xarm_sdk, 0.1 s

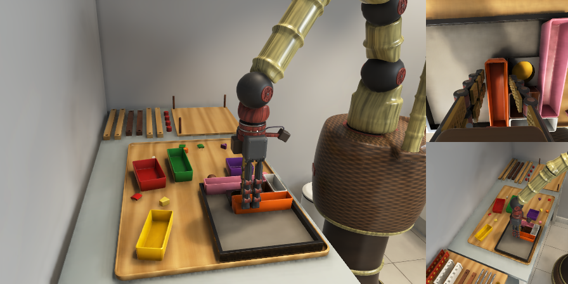R 434 425 919, -1 -1 -100, 33 -94 0, 44. Base. Camera 422 1164 1379, 13 -91 -39, -99 -15 3
arm.set_servo_cartesian([434.4, 425.4, 918.9, 179.8, 0.7, 19.4])
arm.set_gripper_position(282)
base.move(0.0, 0.0, 0.0)

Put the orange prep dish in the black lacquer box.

arm.set_servo_cartesian([434.6, 425.8, 918.9, 179.8, 0.8, 19.4])
arm.set_gripper_position(335)
base.move(-0.1, 0.0, 0.0)
